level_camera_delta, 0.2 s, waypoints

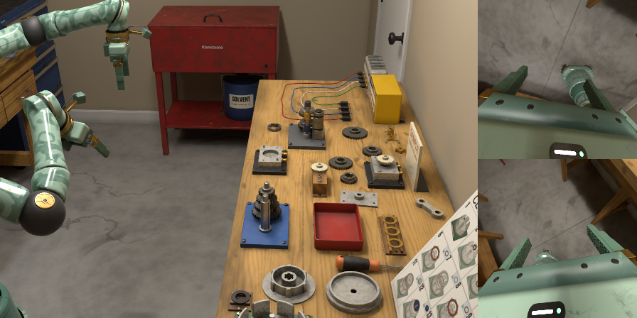R -420 695 1336, 24 79 56, 92 1 -40, 110. L -369 620 1653, 0 100 0, 6 0 -100, 110. Base. Camera 893, -1 48 88, 100 2 0

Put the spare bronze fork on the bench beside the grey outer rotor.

R501500501 L501500501 B513513491
